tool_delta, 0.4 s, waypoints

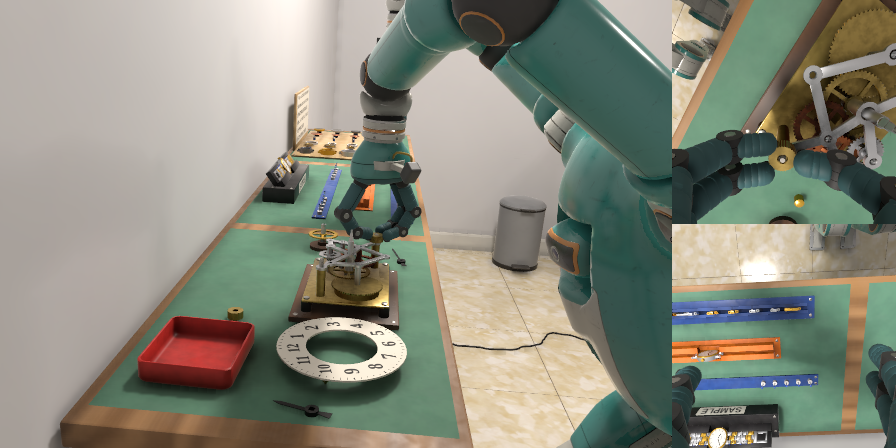R 124 143 1235, 0 100 0, -8 0 -100, 126, tips 0 -75 146, 12 74 147, -12 74 147. L 72 288 864, 0 100 1, -90 1 -43, 12, tips 0 15 128, 12 -13 131, -12 -14 130. Base. Camera 355, 1 30 96, 100 -5 0

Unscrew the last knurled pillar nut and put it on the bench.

R499500500 L499501500499501397488t500498499i500504498m500504498 B501501500
